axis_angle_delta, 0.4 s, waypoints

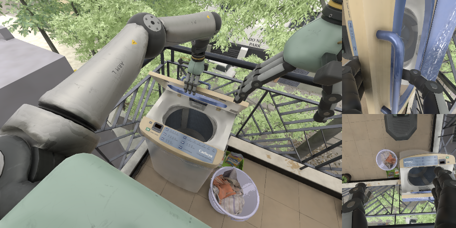R 406 -63 1402, 0 0 -100, 0 100 0, 126, tips 0 -75 145, 23 74 147, 0 74 147, -23 74 147. L 715 209 1128, 3 -2 -100, 100 0 3, 51, tips 0 8 136, 23 -61 146, 0 -61 146, -23 -61 146. Camera 124 36 1609, 56 30 -77, 47 -88 0

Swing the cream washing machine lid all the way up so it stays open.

right position: 0.0 0.0 0.0; rotation: 0.34 -0.91 -0.23 0.1
left position: 4.2 0.0 2.5; rotation: 0.00 -1.00 0.04 10.8; gripper: 9.5; thumb: 0.0 5.6 0.9; index: 0.0 0.1 0.0; middle: 0.0 0.1 0.0; ring: 0.0 0.1 0.1
